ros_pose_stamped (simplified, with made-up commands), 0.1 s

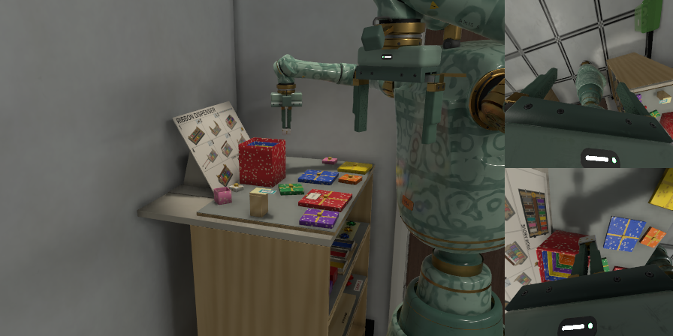R 354 -569 198, 0 0 -100, -99 15 0, 6. L 378 379 368, 1 0 -100, 50 -86 0, 110. Base. Camera 664 1003 502, -11 -95 -28, -99 12 -3
right_pose: {position: {x: 0.3544, y: -0.5687, z: 0.1976}, orientation: {x: -0.651, y: 0.759, z: -0.002, w: 0.000}}
right_gripper: {position: 0.0062}
left_pose: {position: {x: 0.3784, y: 0.3785, z: 0.3679}, orientation: {x: -0.965, y: -0.260, z: -0.003, w: 0.001}}
left_gripper: {position: 0.1100}
base: {forward: 0.0000, left: 0.0000, turn_left: 0.000}

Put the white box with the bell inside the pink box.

right_pose: {position: {x: 0.3895, y: -0.5357, z: 0.2036}, orientation: {x: -0.673, y: 0.739, z: -0.002, w: 0.000}}
right_gripper: {position: 0.0100}
left_pose: {position: {x: 0.3786, y: 0.3787, z: 0.3677}, orientation: {x: -0.965, y: -0.260, z: -0.003, w: 0.001}}
